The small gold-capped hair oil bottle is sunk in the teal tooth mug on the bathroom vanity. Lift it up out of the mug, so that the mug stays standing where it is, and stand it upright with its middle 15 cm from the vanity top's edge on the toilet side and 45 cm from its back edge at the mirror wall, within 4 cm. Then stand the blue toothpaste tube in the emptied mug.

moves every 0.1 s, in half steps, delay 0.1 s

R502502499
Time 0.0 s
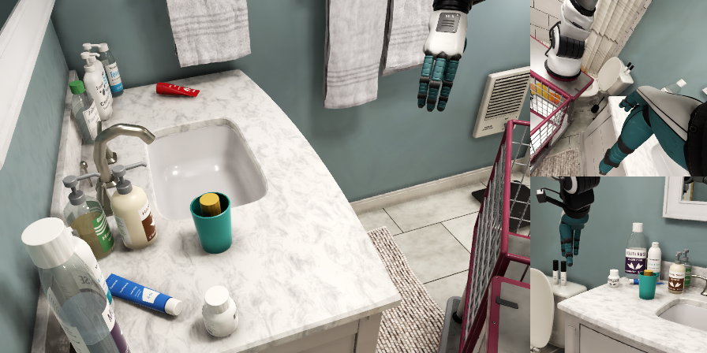C537 R579595435500600500457500410096t515488623i521606624m504606625r487607622e606519372

hold
Ri501500500r500489501
Ri502500500m501500500r500458494
Rm502500500r502436467
Rm502500500r503447447
Ri501500500r502475456
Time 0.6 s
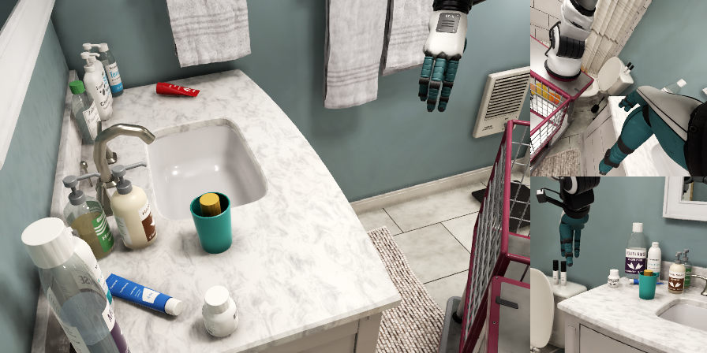C537 R579595434500600500457500410096t515488623i523605624m505606625r488552605e606519372

Rr501495477
Rr500499493
Rt500501500i500499500m500499500r500500494
R496502500t500512501i500485501m500488500r500501496
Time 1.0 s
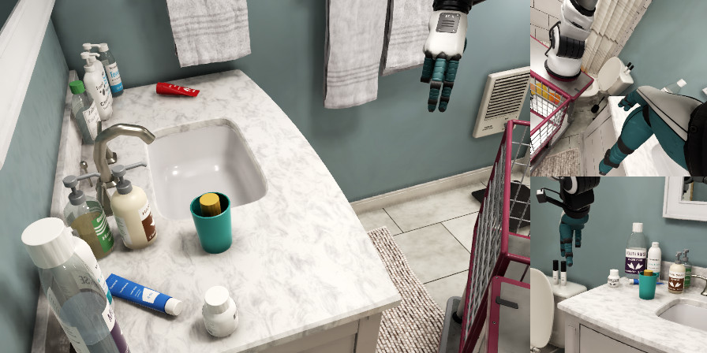C537 R579595434500600500457500410096t515488623i524605624m506606625r490539570e606519372

R483502496
R464502491t500514501i500487500m500488500
R442504485t500512500i500489500m500488500
R420506478t500513500i500488500m500488500
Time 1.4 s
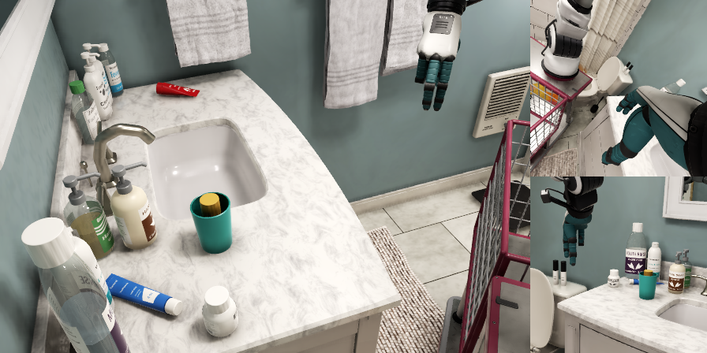C537 R575595433500600500457500410078t515500624i524591625m506595625r490540566e605519372

R405506473t500513500i500489500m500488500
R398506472t500505500i500495500m500494500
R396506473t500503500i500497500m500495500
R400506476t500498500i501500500m500499500
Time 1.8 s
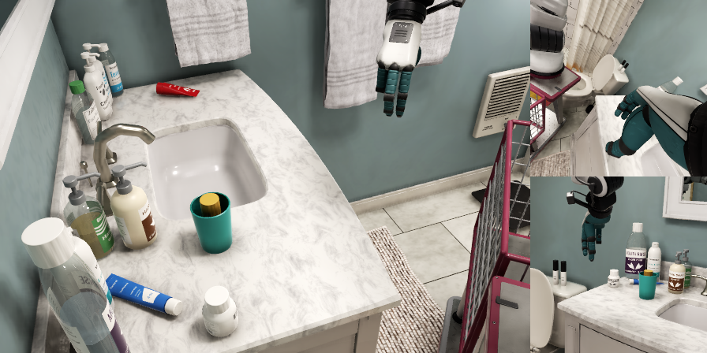C537 R555596428501600500457500410051t515514624i524578625m506581625r490540566e600519371

R399506474t500508499i500495499m500495499r500500499
R398506472t500503500i500499500m500498500r501500500
R401506473t500510499i499495500m500495499r500500499
R402506475t500499500i500502500m501500500r500500501
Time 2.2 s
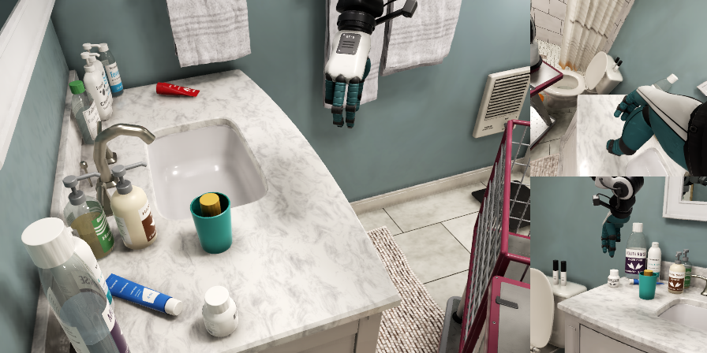C537 R532597421501600500457500410043t515518624i524575625m506577625r490540566e591522372

R396506473i500502500
R401506473
R396506473
R396504473
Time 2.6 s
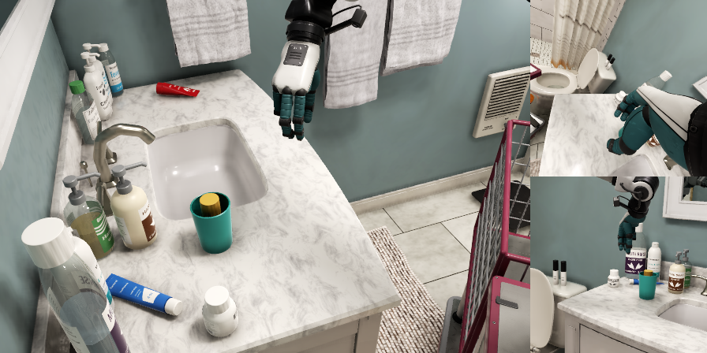C537 R509599415501600500457501410044t515518624i524577625m507577625r490540567e581527375

R399504474r500500499
R401514473
R403526474
R414536479
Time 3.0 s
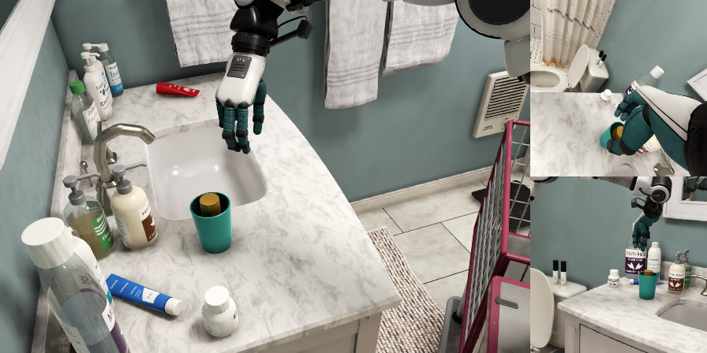C537 R486600409501600500457500410045t515517624i524577625m507577625r490540566e567535377

R433546484
R456544487
R475532493
R490518497
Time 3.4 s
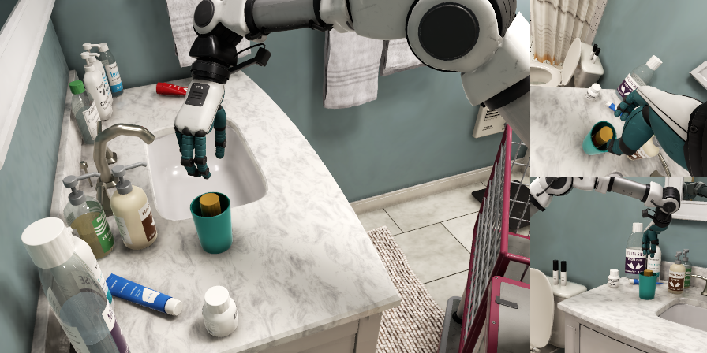C537 R470609405501600500457500410045t515517624i524577625m507577625r490540566e556544379

hold
hold
hold
hold
hold
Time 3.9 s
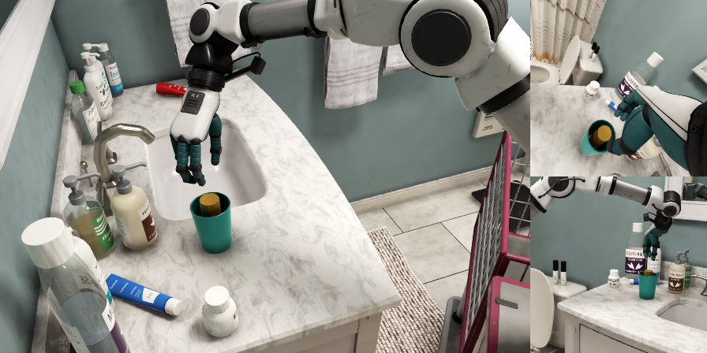C537 R469611404500600500457500410045t515517624i524577625m507577625r490540566e555545379

R504500500
hold
R504500500
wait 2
R501510497
R500522496
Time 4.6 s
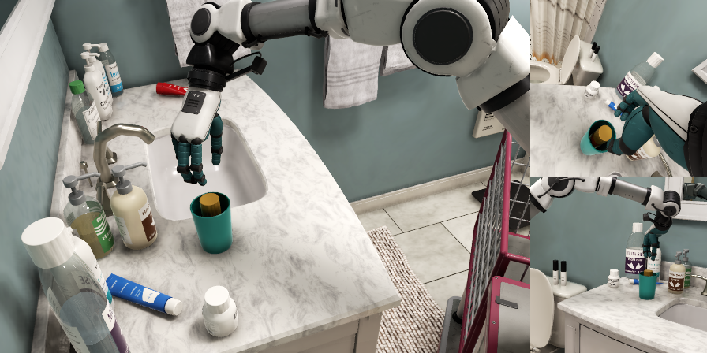C537 R469611405500600500457500410045t515517624i524577625m507577625r490540566e556545379

R499540492
R499552492
R500552494
R501544497t500505500i500495500m499496500
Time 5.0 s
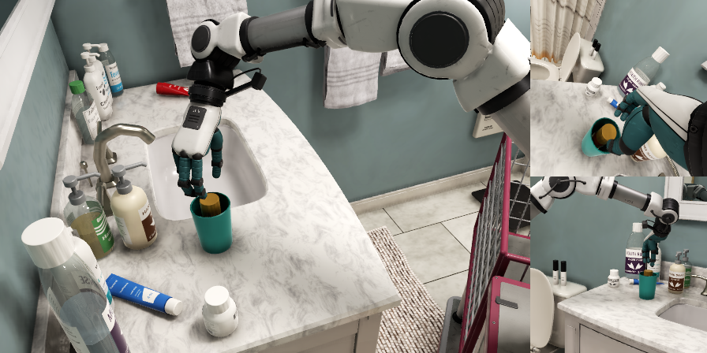C537 R468619403500600500457500410045t515517624i524577625m507577625r490540566e554546379

R504532499
R503520501m500496500
R503510501t500503500i500496500m500496500
Rt500503500i500496500m500496500
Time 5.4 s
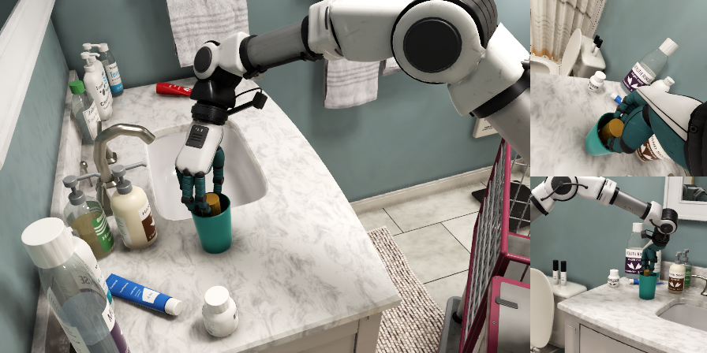C537 R468627403500600500457500410037t515521624i524573625m506573625r490540566e553548380

Ri500496500m500496500
R502500499t500503500i500496500m500496500
Rt500502500i500499500m500499500
Rt501511498i499496499m500496499r500500498
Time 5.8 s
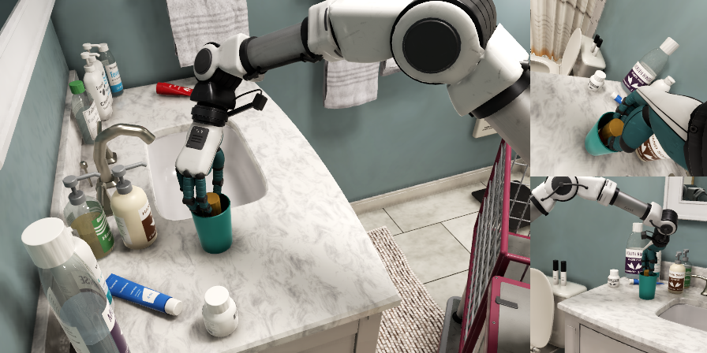C537 R468627403500600500457500410032t515522624i524569625m506569625r490540566e553548380

Rt501519495i499492498m500493497r500500497
Rt502521494i499491497m500491496
R503498501t501521494i499489497m500489496r500500497
R503488501r500500497
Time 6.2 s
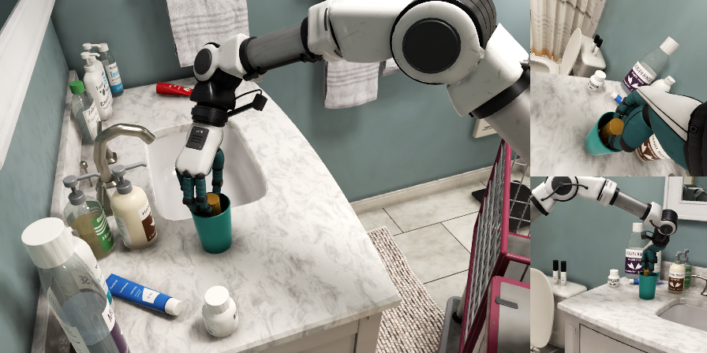C537 R468627403500600500457500410028t515525624i524568625m506569625r490540563e553548380

R502474499m499490497
R502452499r500500497
R504434500
R503420501
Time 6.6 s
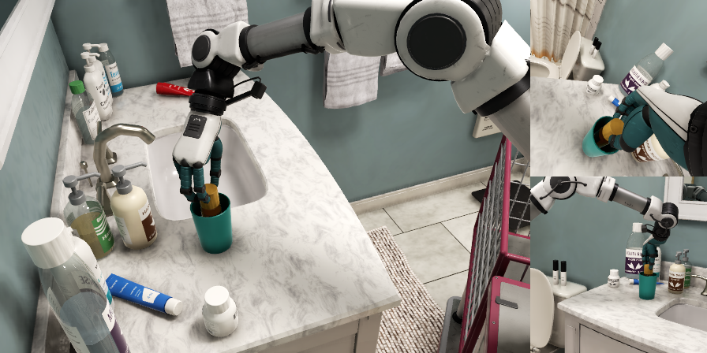C537 R468619403500600500457500410028t515525624i524568625m506569625r490540559e554547379

R502416499r500501498
R502414499
R506426500
R518448497r500501499
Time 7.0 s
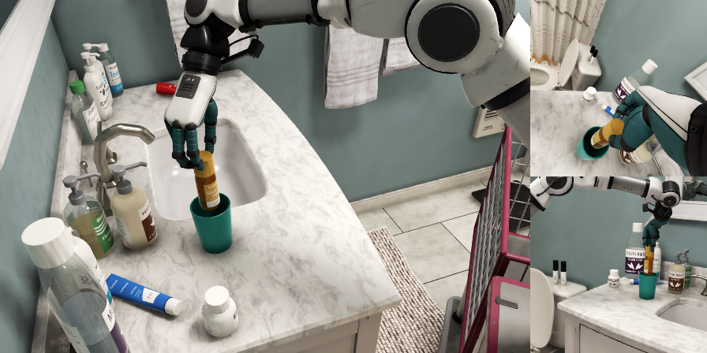C537 R468601403500600500457500410028t515525624i524568625m506569625r490541557e556544378

R534470493
R556488488
R579498481t502520495r500501499
R594502477
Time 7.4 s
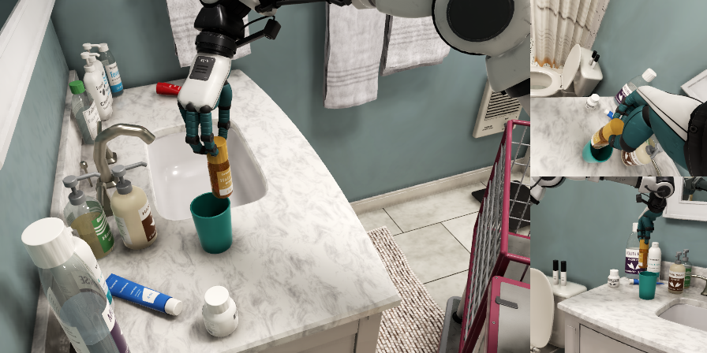C537 R478596401500600500457500410028t515525624i524568625m506569625r490542557e562537375

R602504476
R607506476
R601512477
R588528482
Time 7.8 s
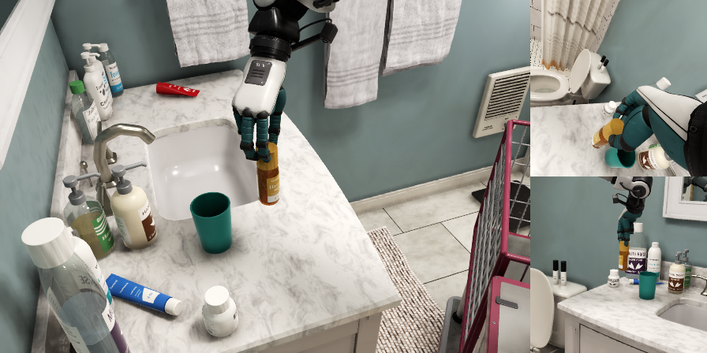C537 R499597396500600500457500410028t515525624i524568625m506569625r490543556e579525367

R569548485
R545572488
R526590494
R511592500
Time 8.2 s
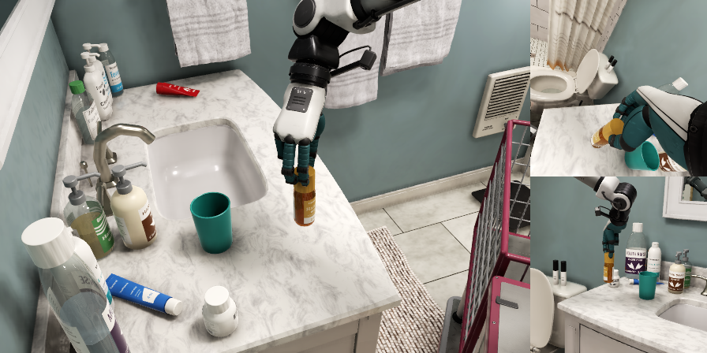C537 R512610393500600500457500410028t515525624i524568625m506569625r490543556e587520363

R504580500
R503560501
R502540499
R500526500
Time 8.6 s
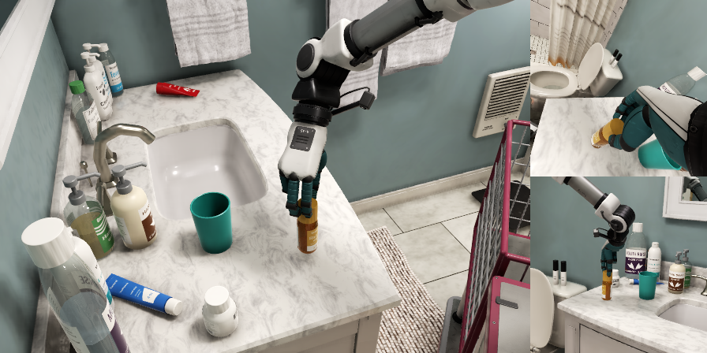C537 R513625393500600500457500410028t515525624i524568625m506569625r490543556e583523367

R502516499
R503508501
hold
hold
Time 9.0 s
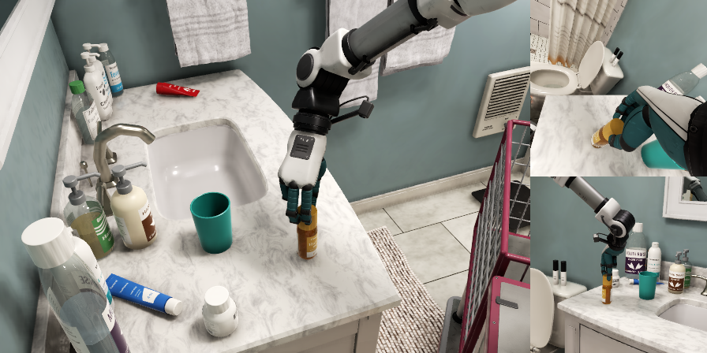C537 R512628393500600500457500410028t515525624i524568625m506569625r490543556e581524368

hold
Rt501510498i499495499m500495499
Rt501500500i500499500m500499500
Rt500498500i500502500m500502500
Rt500496500i500504500m500504500
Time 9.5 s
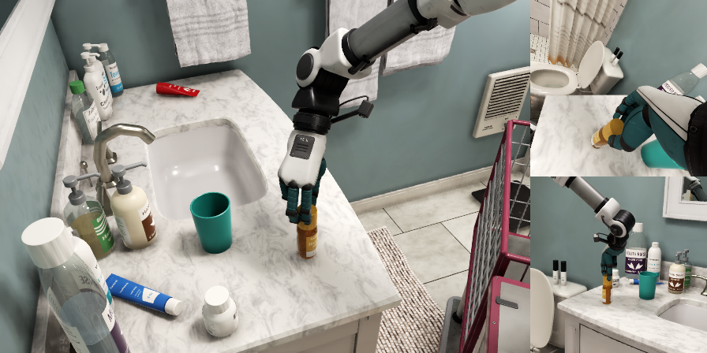C537 R513628393500600500457500410030t516524624i524569625m506569625r490543556e581524368

Rt500493500i500508500m500508500r500499502
Rt500493500i500508500m500508500r500499505
Rt500495500i500505500m500504500r500499506
Rr500499505
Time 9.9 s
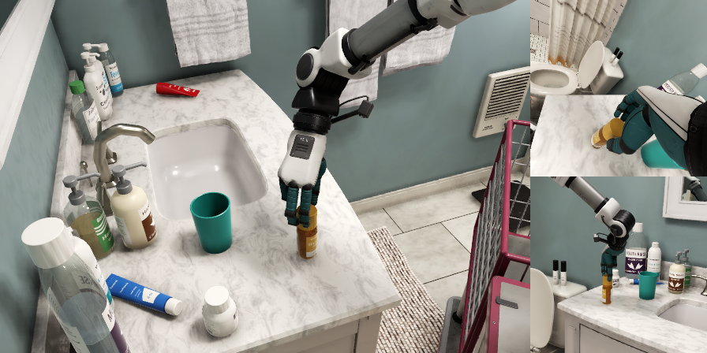C537 R513628393500600500457500410045t515517624i524577625m506577625r490542559e581524368

Rr500499505
Rr500499504
hold
hold
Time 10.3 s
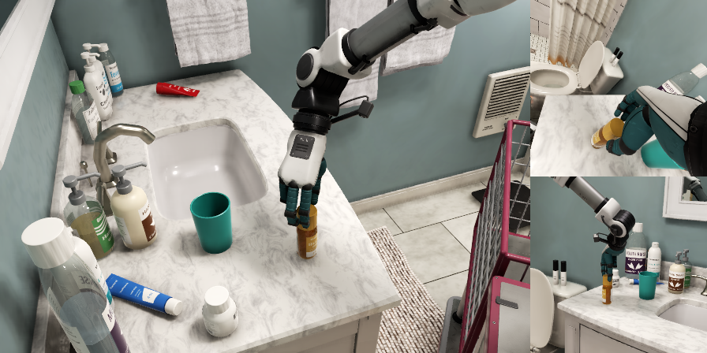C537 R513628393500600500457500410046t515516624i524577625m506577625r490540565e581524368

R502492499r500500501
R502482499t500501500
R504474499
R502472499501500502500
R500472500501502504500
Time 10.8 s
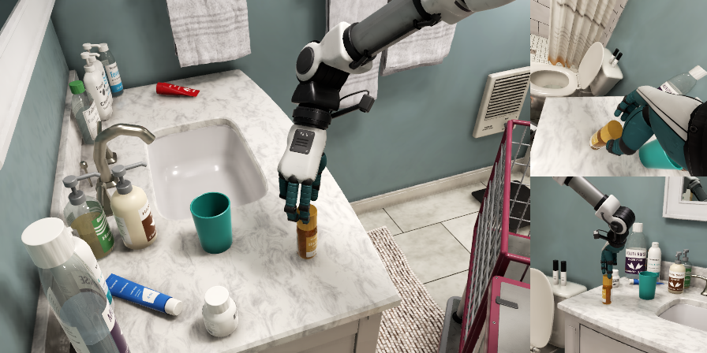C537 R513625393500600500457500410046t515516624i524577625m506577625r490540566e582523367

R497472497502502506500
R485478489503500507500
R468488480504500509500
R447496470504500509500
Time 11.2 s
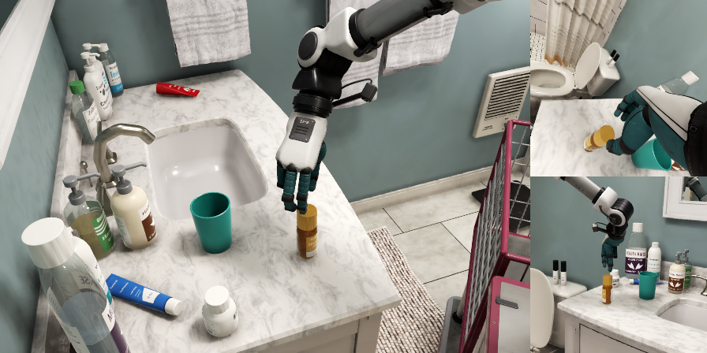C537 R511619392497600502456500410046t515517624i524577625m506577625r490540566e585522364

R432498459504500511500
R422500456508500514500
R419500453508500514500
R415502450506500515500
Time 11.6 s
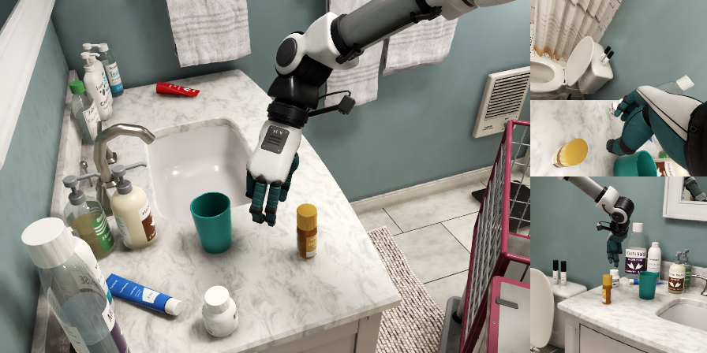C537 R496618384488599506456500410046t515517624i524577625m506577625r490540566e581522362

R418502451506500515500
R416500452509500516500e473512496
R417502454509500516500
R419508455507500517500
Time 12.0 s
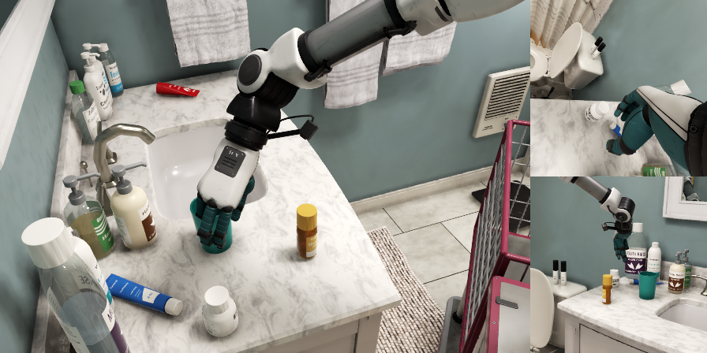C537 R476618373478597511456501410046t515517624i524577625m506577625r490540566e575525360

R422522456507500517500
R435542466507500517500
R448558478507500519500
R465568488509500516500
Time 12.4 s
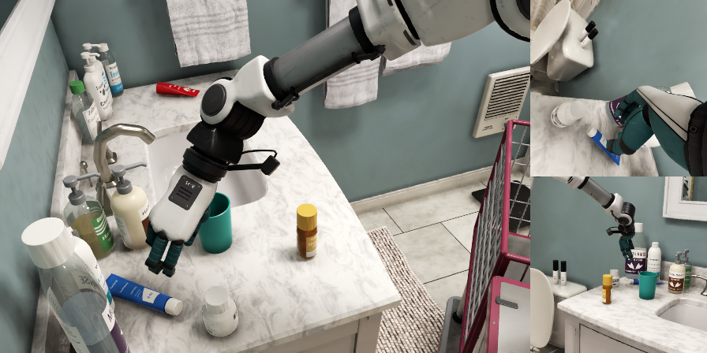C537 R459623363467593516456500410046t515517624i524577625m506577625r490540566e566530360

R481568497507500512500
R494550500504500509500
R500530504
R501514502
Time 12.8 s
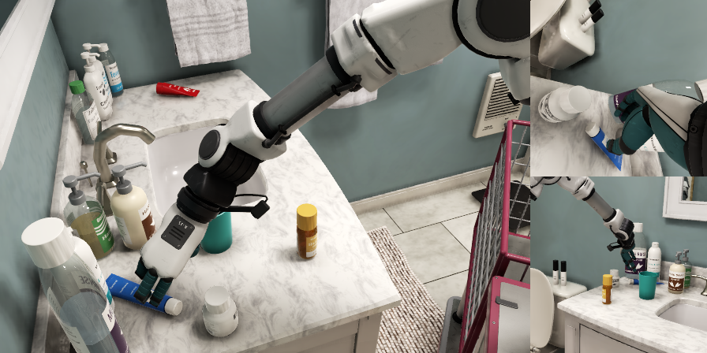C537 R453636362459589520456500410046t515517624i524577625m506577625r490540566e560535364

hold
hold
hold
R501506504
R500518504
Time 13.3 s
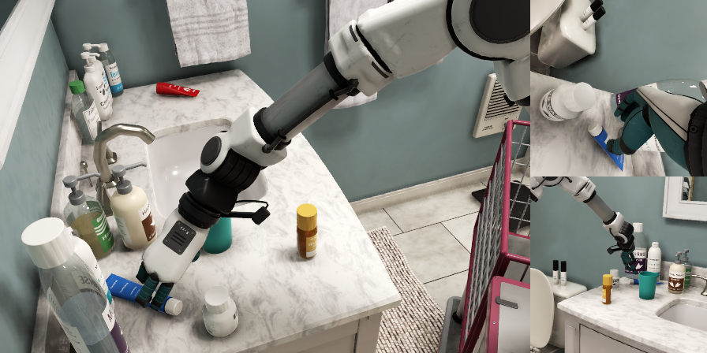C537 R453638362458589520456500410046t515517624i524577625m506577625r490540566e560535365

R497532508501502502500
R495542509
R494542507
R496536506t500505500i500495500m501495500
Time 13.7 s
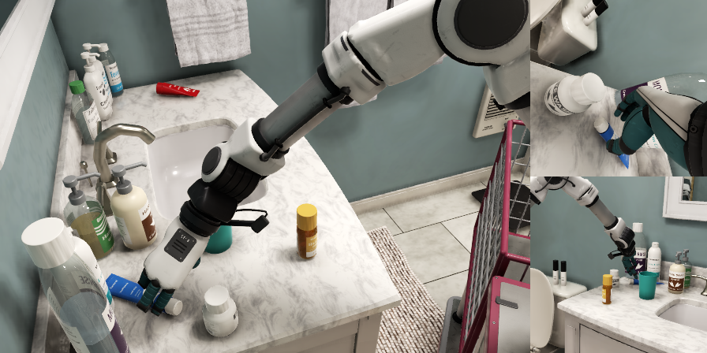C537 R451644363458588521456500410046t515517624i524577625m506577625r490540566e557539368

R497526503
R498518501m500495500
R500510500t500504500i500495500m500495500
Rt500504500m500495500
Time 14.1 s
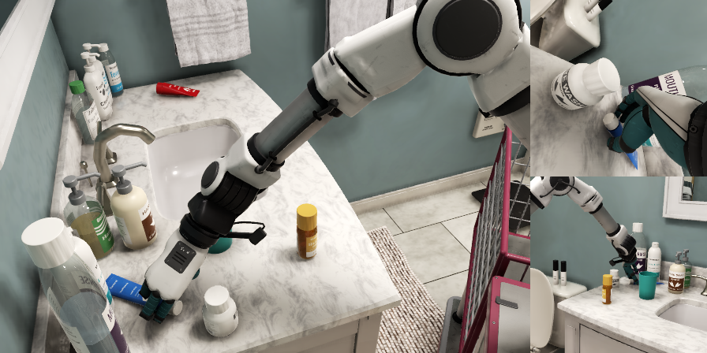C537 R450651364458588521456500410037t515521624i524573625m507572625r490540566e554543371

Rt500504500i500496500m500495500
Rt500504500i500495500m500495500
Rt499504500m500495500
Rt499505500i500495500m500495500
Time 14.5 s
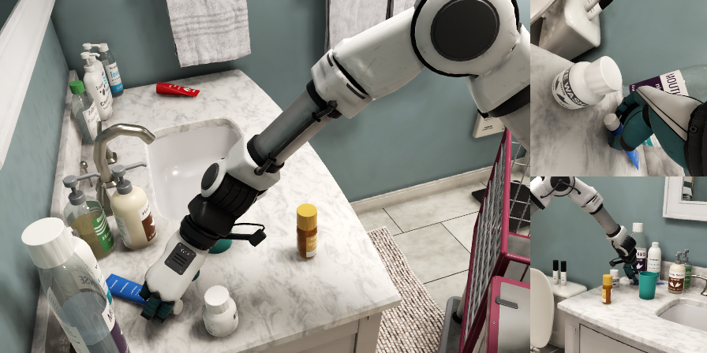C537 R450651364458588521456500410027t516525624i524568625m506567625r490540566e554543372

Rt499500500i500495500m500501500
R503500501t500502499i499500500m500499499
Rt501507498i499499499m500496498r500500499
Rt501513497i499497499m500494498r500500497
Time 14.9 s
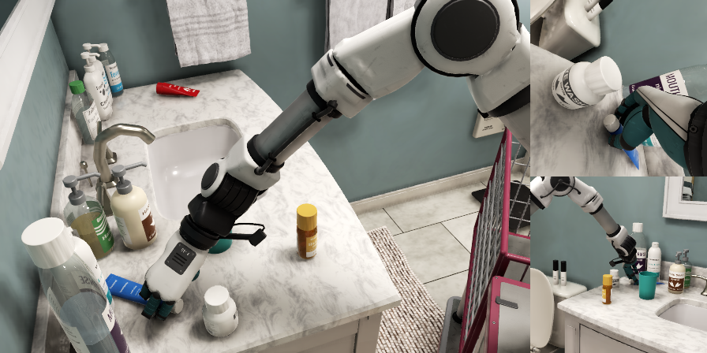C537 R450651364458588521456500410025t515525625i524564626m506566625r490540566e554543372

R503498501t501511498
R503488501r500500497
R504476499r500500497
R506464498i500495498
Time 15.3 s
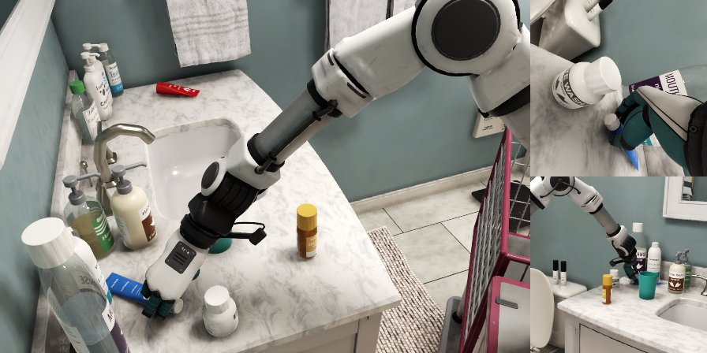C537 R450650364458588521456500410023t515528624i524565626m507565625r490540563e554542371

R506458500499502498500m499494498r500500497
R505466502497504497500
R503480503494504496500t500510497i499496499r500501497
R504480505491506495500t501512497i499495499m500493498r500501497
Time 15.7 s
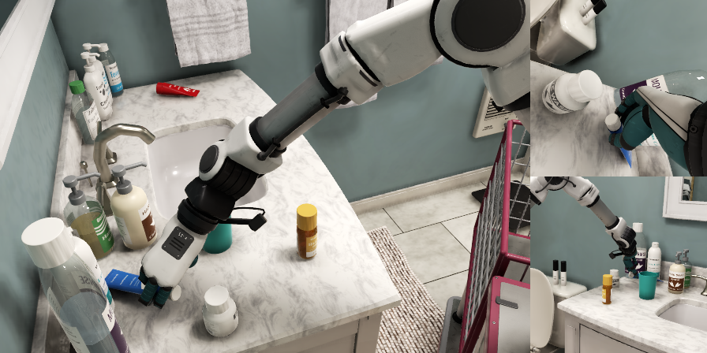C537 R451642364459589521454500411022t515527624i524564625m506565625r490541560e557538367

R505470507486510493500t501513496m500493497
R504454509480514489500t501512497r500501498
R505444513477516486500
R506440515474518484500r500501499
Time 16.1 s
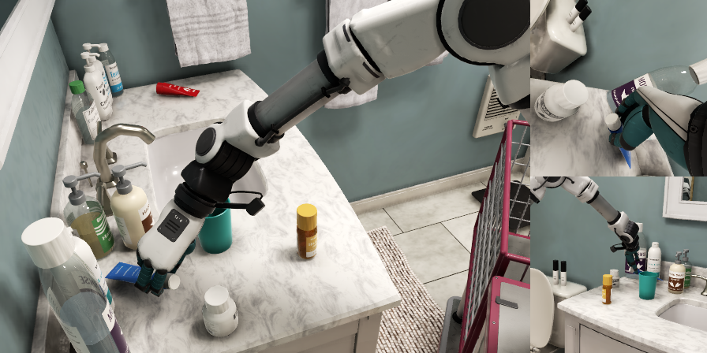C537 R452636365466593514448494415021t515528624i524565625m507564625r490542557e558537365

R507438517474520483500
R505438517474520483500
R505438517474520483500
R507440517474520484500
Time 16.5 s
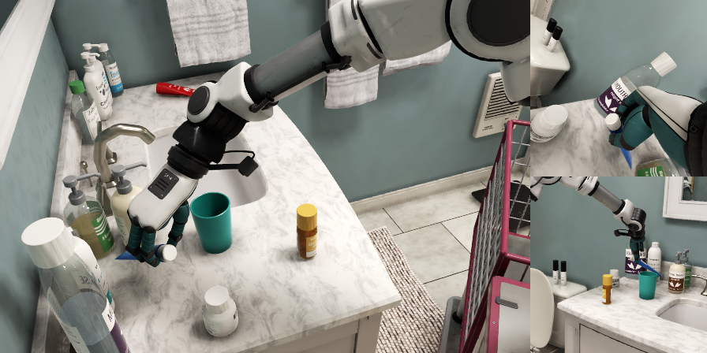C537 R453622368480598499435486426021t515528624i524565625m507564625r490543556e560535364

R507442519474518484500
R509444522472518483500
R510448524472520483500
R512454525474520483500
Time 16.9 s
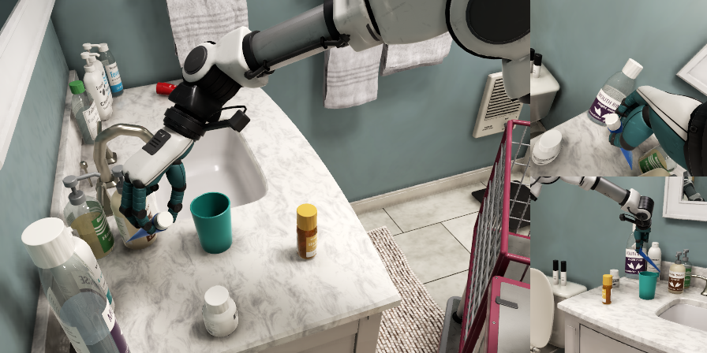C537 R454609372492598481423482440021t515528624i524565625m507564625r490543556e561535365

R514456529474520483500
R515464533474520484500
R518468534472520485500
R519470537472518483500
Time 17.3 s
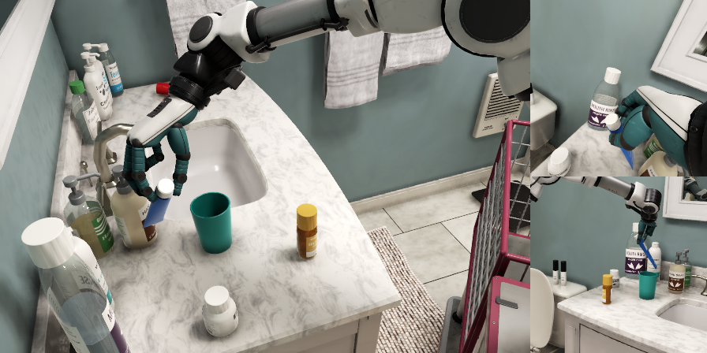C537 R457600377500593462412482456021t515528624i524565625m507564625r490543556e562535369

R521474541474518483500
R522480543474518483500
R525482546472520483500
R526488550474520484500t499512497m499493497
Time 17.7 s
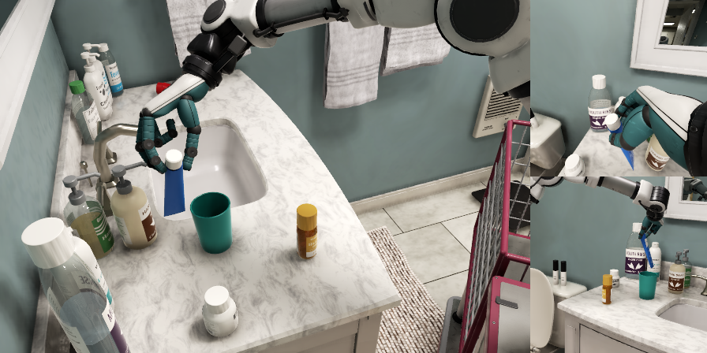C537 R461593385505583444405487473021t515528624i524565625m507564625r490543556e562537374

R527492552474520483500
R526496548476516484500
R523498542480514489500
R516500530486510493500
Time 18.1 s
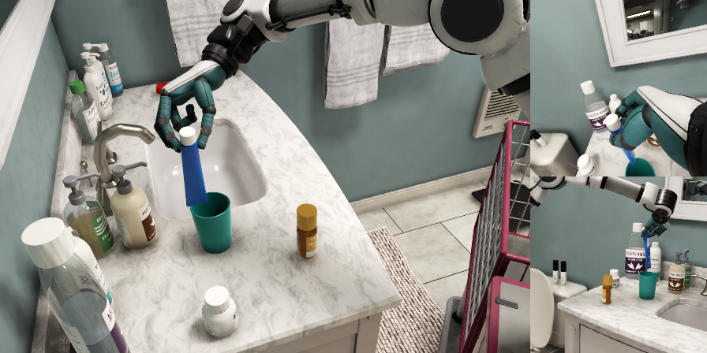C537 R466591396506570428401496488021t514528624i524564625m506564625r490543556e563539380

R512502519491506495500
R507502508495502498500
hold
R502500499500500500500
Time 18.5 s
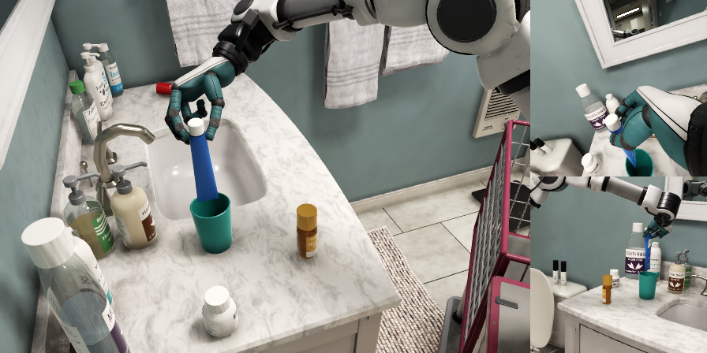C537 R469591400505564423400500494021t514528624i524564625m506564625r490543556e564540383

hold
Rt502512497
R502508499
R503520497
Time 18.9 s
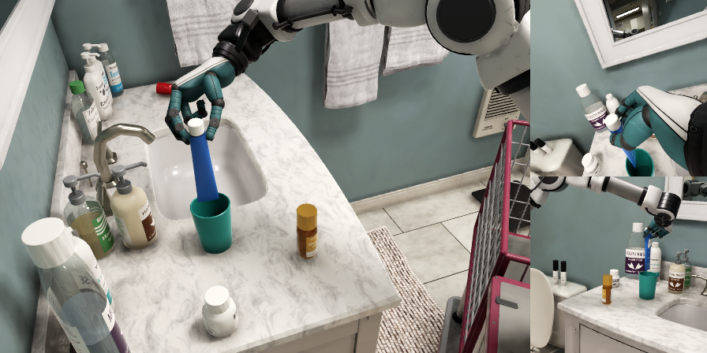C537 R468591400505564423400500494021t514528624i524564625m506564625r490543556e564540383

R502540495502500499500
R501554493
R501564493502500499500
R503566492503500501500
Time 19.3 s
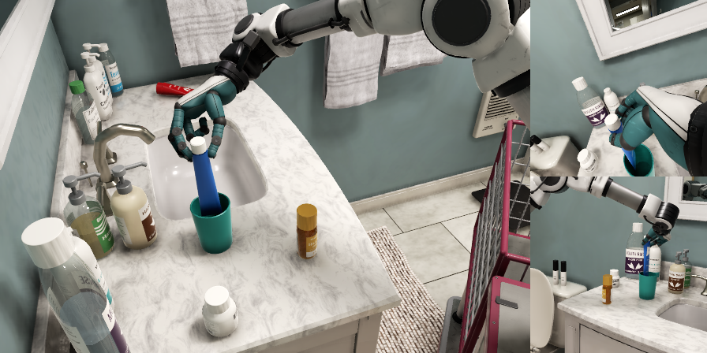C537 R468601399505564423400500494021t515528624i524564625m506564625r490543556e563541383

R503566490503500501500t500510498
R501558493502500499500t500508498i499496499m500494498
R502544495502500499500
R503532497m500495498
